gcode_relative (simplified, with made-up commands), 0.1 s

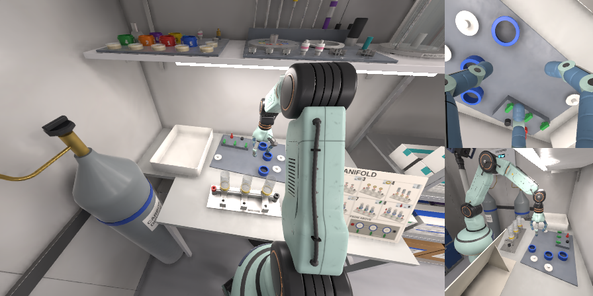R 444 -281 163, -1 1 -100, 60 80 0, 73, tips 0 -45 147, 39 22 146, -38 22 146. Base. Camera 41 170 724, 63 -35 -69, -48 -87 0

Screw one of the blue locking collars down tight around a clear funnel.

G91 G1 X15.2 Y-19.9 Z-10.9 A0.0 B-0.2 C2.9 S73.1
